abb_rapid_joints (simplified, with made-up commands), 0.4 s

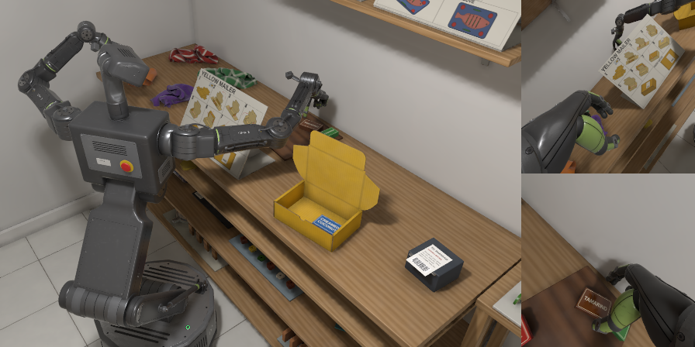R joints 76 57 -54 55 68 -67 15, 622 -525 947, 5 13 -99, 94 -34 1, 78, tips 15 0 125, 24 93 125, 7 93 125, -10 40 66, -21 39 60. L joints 93 59 -53 110 108 -82 0, 414 179 1124, 7 -11 -99, -54 83 -13, 40, tips 15 -19 124, 23 -74 125, 7 -74 125, -10 -40 66, -21 -39 60. Torso joints 347. Base. Camera -1192 -827 2022, 76 22 -61, 28 -96 0
T_ROB_R: MoveAbsJ [76.3,56.5,-54.2,54.5,67.8,-66.7,15.4], v10, fine, tool0;
T_ROB_R: g_MoveTo 77.5;
T_ROB_R: Set_thumb [15.0,0.4,124.5];
T_ROB_R: Set_index [23.8,92.9,125.3];
T_ROB_R: Set_middle [6.6,92.9,125.2];
T_ROB_R: Set_ring [-9.9,39.9,66.0];
T_ROB_R: Set_little [-21.4,38.9,60.0];
T_ROB_L: MoveAbsJ [93.1,59.1,-52.8,110.3,107.9,-81.7,0.4], v10, fine, tool0;
T_ROB_L: g_MoveTo 39.7;
T_ROB_L: Set_thumb [14.7,-19.4,124.2];
T_ROB_L: Set_index [23.5,-73.9,125.1];
T_ROB_L: Set_middle [6.6,-74.3,125.1];
T_ROB_L: Set_ring [-9.8,-40.2,66.2];
T_ROB_L: Set_little [-21.0,-38.8,59.8];
Set_torso [346.6];
Set_base [0.0,0.0,0.0];

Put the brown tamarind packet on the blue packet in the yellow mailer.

T_ROB_R: MoveAbsJ [71.4,55.3,-53.7,52.4,68.0,-61.4,14.5], v150, fine, tool0;
T_ROB_R: g_MoveTo 75.6;
T_ROB_R: Set_thumb [15.0,1.4,124.5];
T_ROB_R: Set_index [23.8,92.7,125.3];
T_ROB_R: Set_middle [6.6,91.9,125.2];
T_ROB_R: Set_ring [-9.9,39.9,65.5];
T_ROB_R: Set_little [-21.2,38.9,60.0];
T_ROB_L: g_MoveTo 39.6;
T_ROB_L: Set_thumb [14.7,-19.2,124.2];
T_ROB_L: Set_index [23.4,-73.9,125.0];
T_ROB_L: Set_little [-21.6,-38.8,60.0];
